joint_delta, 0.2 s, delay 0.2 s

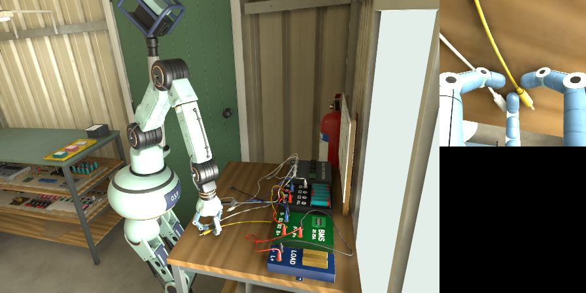R joints 30 33 122 10 20 64, 341 -206 1, 0 1 -100, -23 -97 0, 23, tips 0 -19 133, 17 10 133, -17 10 133. Torso joints 299. Base. Camera 714 -1020 711, -33 86 -39, 94 32 -9

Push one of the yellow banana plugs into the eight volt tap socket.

R500503500502495498501i500500500m501500500 B500500500
